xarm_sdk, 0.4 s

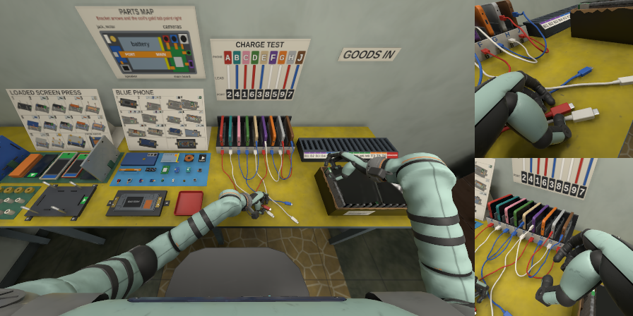R 378 -286 1017, 1 57 -82, 100 -3 0, 14, tips 14 21 91, 14 58 92, 5 37 62. L 340 -120 799, -26 -51 -82, -89 45 0, 9, tips 15 -24 89, 14 -56 92, 5 -37 62. Base. Head 0 49. Camera 97 -1 1442, 62 0 -79, 0 -100 0
right.set_servo_cartesian([377.7, -286.3, 1016.6, -179.8, -35.0, 88.2])
right.set_gripper_position(145)
right.move_thumb(14.1, 20.9, 90.6)
right.move_index(14.1, 58.0, 91.8)
right.move_middle(5.1, 36.5, 62.0)
left.set_servo_cartesian([340.4, -120.0, 798.8, -179.9, -35.2, -117.0])
left.set_gripper_position(99)
left.move_thumb(15.2, -24.3, 89.1)
left.move_index(14.4, -55.8, 91.6)
left.move_middle(5.5, -36.8, 62.1)
base.move(0.0, 0.0, 0.0)
head.move(-0.2, 48.7)

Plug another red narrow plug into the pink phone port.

right.set_servo_cartesian([377.9, -286.5, 1016.2, -179.7, -35.0, 88.2])
right.set_gripper_position(148)
right.move_thumb(14.2, 21.1, 90.6)
right.move_middle(5.6, 37.2, 61.6)
left.set_servo_cartesian([339.9, -119.7, 796.1, -179.9, -35.1, -117.1])
left.set_gripper_position(108)
left.move_thumb(14.4, -23.5, 91.1)
left.move_index(14.4, -53.8, 91.5)
left.move_middle(5.4, -36.1, 62.2)
base.move(-0.1, -0.2, 0.0)
